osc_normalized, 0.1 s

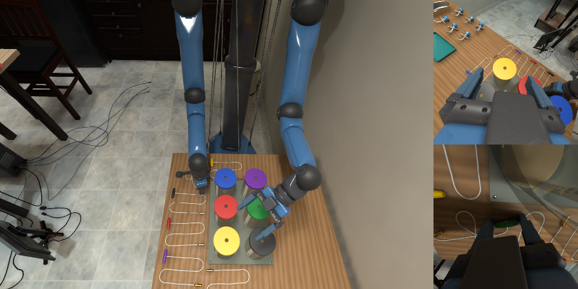R 526 -103 816, 0 0 -100, 92 40 0, 59. L 725 112 1075, 50 -61 -62, -78 -63 0, 94. Camera 916 27 1748, -57 -8 -82, -16 99 1

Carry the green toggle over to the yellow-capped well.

[0.000, 0.000, 0.000, 0.000, 0.000, 0.000, 0.55, 0.000, 0.000, 0.000, 0.000, 0.000, 0.000, -1.00]
